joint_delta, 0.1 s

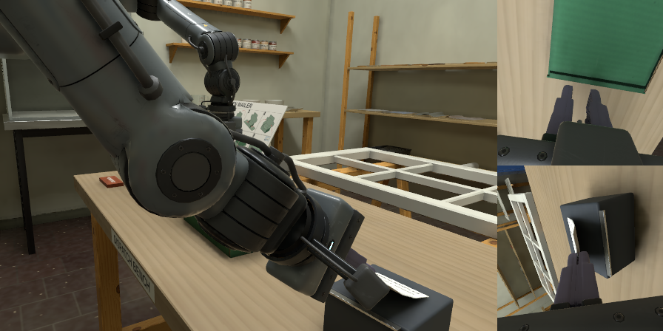R joints 66 96 -120 103 18 3 -12, 421 -536 127, 80 16 -57, -56 -11 -82, 0. L joints 97 7 -122 86 -59 9 84, 487 35 131, -1 0 -100, -100 -9 1, 20. Torso joints 490. Camera 124 -830 339, 44 87 -22, 89 -45 2

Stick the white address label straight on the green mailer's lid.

R515543554539428500497501
